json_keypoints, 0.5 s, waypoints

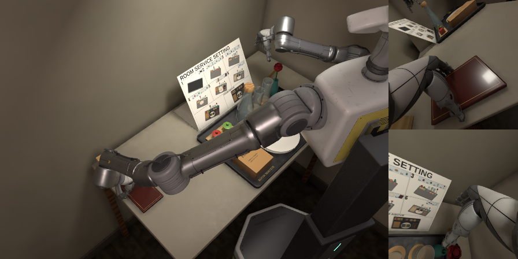R 688 -51 268, 0 0 -100, 100 0 0, 73, tips 9 -10 133, 16 112 134, 7 47 80, -11 44 71. L 320 684 15, 1 -2 -100, -42 91 -3, 104, tips 8 14 132, 25 -112 135, 7 -112 136, -11 -112 131. Base. Camera -421 700 1282, 59 -22 -78, -34 -94 0
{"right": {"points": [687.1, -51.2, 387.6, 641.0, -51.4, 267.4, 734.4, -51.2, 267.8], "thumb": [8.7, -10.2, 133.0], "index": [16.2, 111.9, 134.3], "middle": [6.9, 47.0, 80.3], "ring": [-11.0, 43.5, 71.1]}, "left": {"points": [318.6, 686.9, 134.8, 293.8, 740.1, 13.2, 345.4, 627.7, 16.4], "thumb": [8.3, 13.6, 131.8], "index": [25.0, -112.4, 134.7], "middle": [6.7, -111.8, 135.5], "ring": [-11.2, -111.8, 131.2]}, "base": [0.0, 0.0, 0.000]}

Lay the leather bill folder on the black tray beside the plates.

{"right": {"points": [687.3, -50.7, 387.5, 641.1, -51.0, 267.3, 734.7, -50.8, 267.7], "thumb": [8.3, -10.2, 132.9], "index": [16.3, 111.9, 134.3], "middle": [6.9, 47.1, 79.9], "ring": [-11.0, 43.5, 71.2]}, "left": {"points": [318.0, 686.5, 133.4, 295.7, 734.5, 12.1, 342.1, 633.1, 14.8], "thumb": [8.5, -20.9, 137.4], "index": [24.6, -96.2, 138.6], "middle": [6.6, -102.9, 136.4], "ring": [-11.3, -105.4, 131.8]}}
